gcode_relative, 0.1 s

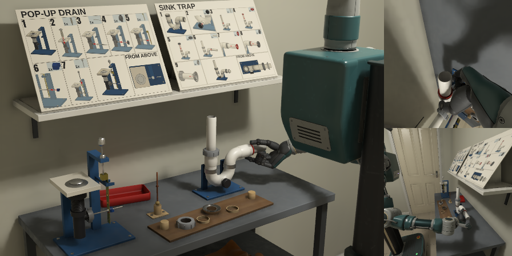R 609 -317 129, 61 77 20, 33 -2 -94, 31, tips 15 15 124, 15 79 126, 6 43 74, -10 40 65, -21 39 59. Base. Camera -657 998 757, 74 -61 -29, -64 -77 0

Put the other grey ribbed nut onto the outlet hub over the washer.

G91 G1 X-5.8 Y-0.2 Z-2.0 A0.0 B0.0 C0.0 S31.6
